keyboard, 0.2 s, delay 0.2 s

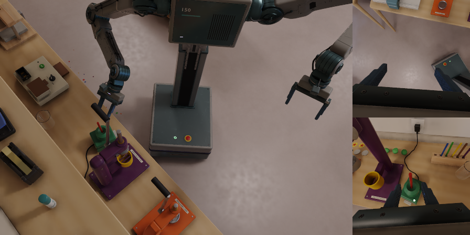R -238 1316 641, -38 71 -60, -85 0 53, 45. L 559 1027 544, -8 94 -34, -79 15 59, 110. Camera 1575, 7 90 43, 100 -7 0

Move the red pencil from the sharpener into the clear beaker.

R> a4 f11 s8 x3
